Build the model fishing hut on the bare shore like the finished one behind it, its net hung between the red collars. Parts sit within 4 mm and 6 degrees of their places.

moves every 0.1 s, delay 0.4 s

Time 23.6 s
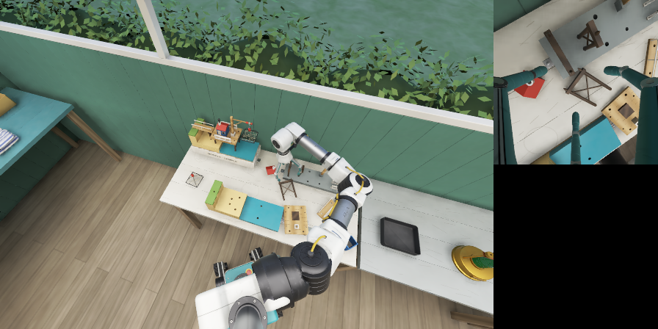C560 R554753380525597494515490402115t500436700i555532700m445532700e600680323

R500502499
hold
hold
hold
hold
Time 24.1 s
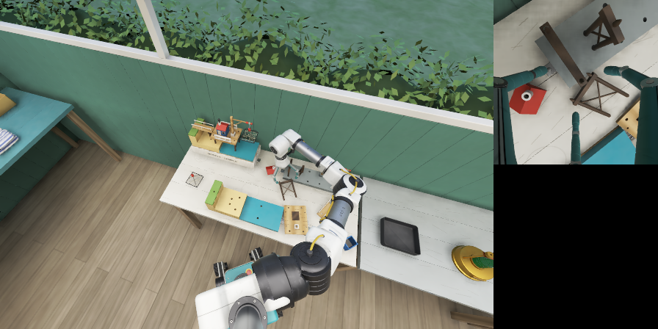C560 R554763382526596494512491401115t500436700i555532700m445532700e598683323

hold
R499503499500501499500
R499508499499501498500
R498513499
R499516499499501499500
R499515499
R499511498
hold
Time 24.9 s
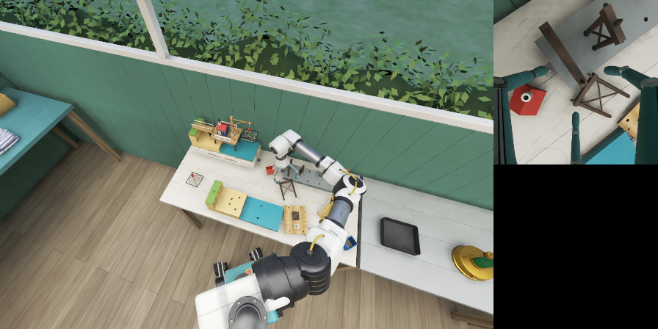C560 R554765382527596494512490401115t500436700i555532700m445532700e597684324

R499502499
hold
hold
Rt500502500i498499500m501499500
Rt500507500i493496500m506496500
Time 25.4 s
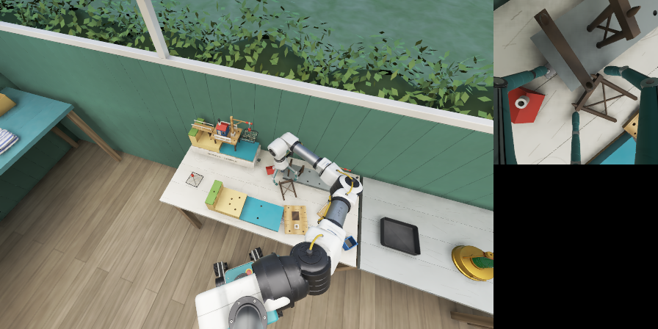C560 R554770382527596493511489401115t500436700i555532700m445532700e596686324

Rt500511500i490494500m509494500
Rt500502500i499500500m501499500
Rt500503500i496498500m504498500
Rt500508500i490494500m509495500
R500499498t500511499i486492499m513493499
Rt500512499
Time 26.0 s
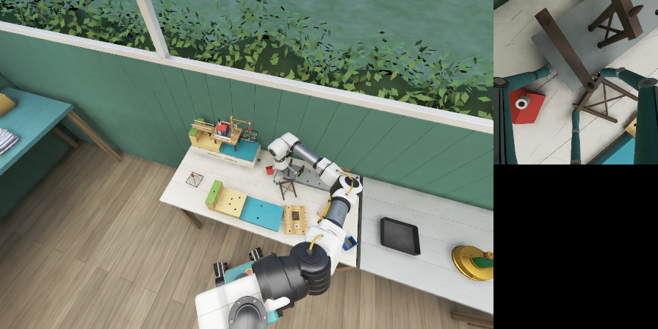C560 R554770382527596493511490401103t500441700i549528700m450528700e596686324

Rm512497499
Rt500508500m512497499
Rt500497501i497500500m504502500
Ri496501500m505502500
Rm506502500
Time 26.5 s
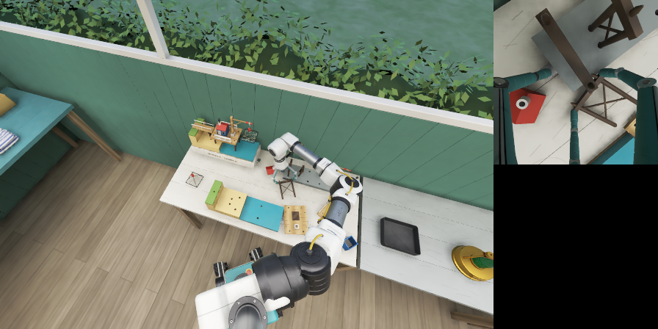C560 R554770382527596493511490401092t500451699i548526699m451524699e596686324

R499500499i494499500m507501500
Ri493499500m508501500
Rm509500500
Ri491498500m509500500
Rm510499500
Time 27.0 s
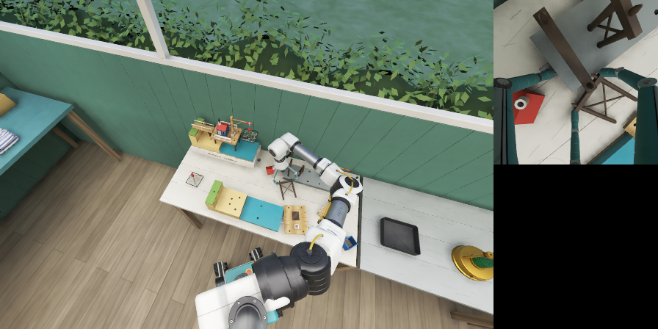C560 R554771382527596493511490401095t500449700i549527699m451527699e596686324

R500500499i490498500
Ri489497500m511499500
Ri488497500m512498500
Ri487497500
Rm513498500
Ri486496500
Ri485496500m514497500
Rt500498499i484496499m515497500
hold
Ri483496499m516497500
Rm516496499
Ri482495498m517496499
Ri481495499m518496499
Rt500499501
Ri480495499m519496499e500497501
Re501491503
Ri479495498m520495498e501483506
Ri478495498e500476509
Rm521495498e500473509
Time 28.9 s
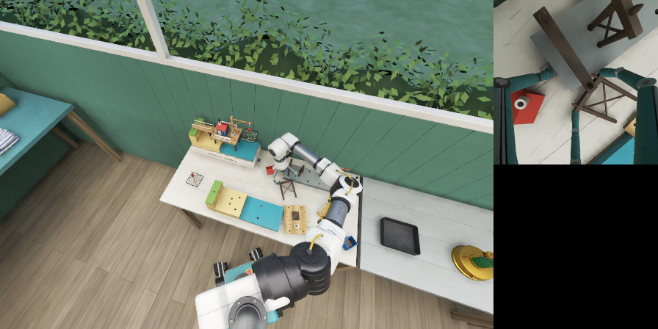C560 R554771382527596493511489401094t500449699i548527700m452527700e596686324

Ri477494498e499473509
Ri476494497m522495498e498473509
Re497473509
Ri475494497m523495498e495475509
Ri474494497e494474509
